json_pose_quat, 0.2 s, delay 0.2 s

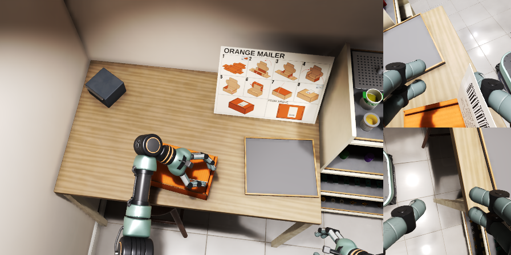R 405 -165 210, 27 39 -88, 96 -4 28, 44, tips 0 -31 146, 12 30 146, -12 30 147. L 546 222 211, -2 -80 -60, -93 23 -27, 43, tips 0 31 145, 12 -30 146, -12 -30 146. Base. Camera 167 178 1398, 41 10 -91, 23 -97 0
{"right": {"position": [0.405, -0.165, 0.210], "rotation": [0.042, -0.679, -0.691, -0.242], "gripper": 0.044, "thumb": [0.000, -0.031, 0.146], "index": [0.012, 0.030, 0.146], "middle": [-0.012, 0.030, 0.147]}, "left": {"position": [0.546, 0.222, 0.211], "rotation": [0.261, 0.504, -0.741, 0.360], "gripper": 0.043, "thumb": [0.000, 0.031, 0.145], "index": [0.012, -0.030, 0.146], "middle": [-0.012, -0.030, 0.146]}, "base": [0.000, 0.000, 0.000]}

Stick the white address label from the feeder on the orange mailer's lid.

{"right": {"index": [0.012, 0.031, 0.146], "middle": [-0.012, 0.029, 0.147]}, "left": {"position": [0.546, 0.220, 0.212], "rotation": [0.258, 0.489, -0.745, 0.373], "gripper": 0.044, "thumb": [0.000, 0.030, 0.145], "index": [0.012, -0.029, 0.147], "middle": [-0.012, -0.029, 0.147]}}
